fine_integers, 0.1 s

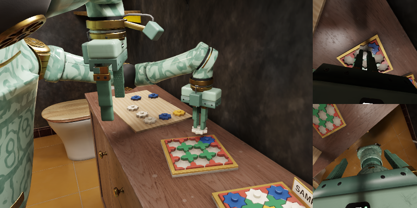R 412 3 1000, 0 0 -100, 0 -100 0, 110. L 615 268 822, 0 1 -100, 84 -54 0, 12. Base. Camera 515 -450 1169, -4 93 -36, 100 4 -3
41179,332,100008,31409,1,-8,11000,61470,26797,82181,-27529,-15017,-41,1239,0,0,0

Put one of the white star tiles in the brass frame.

41170,329,100001,31419,0,-6,11000,63660,22730,81405,-27720,-14809,-106,48,-1,-2,-1
